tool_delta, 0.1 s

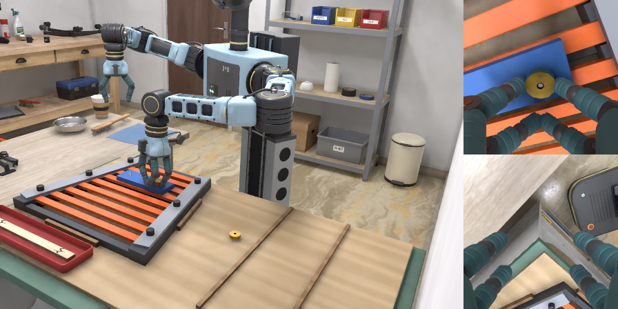R -391 390 1451, 0 100 0, 97 0 26, 60, tips 19 -38 131, 19 38 131, -19 37 131, -19 -38 131. L -197 515 1046, -7 100 -6, 64 0 -77, 21, tips 19 18 131, 19 -19 132, -19 -5 126, -19 5 126. Base. Camera 587, 2 38 93, 100 -4 0

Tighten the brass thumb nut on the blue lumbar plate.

R500500500t500500500i500500501m500500500r500500500 L502493500504500542484t500466477i500549458m500533470r500467470 B500500500
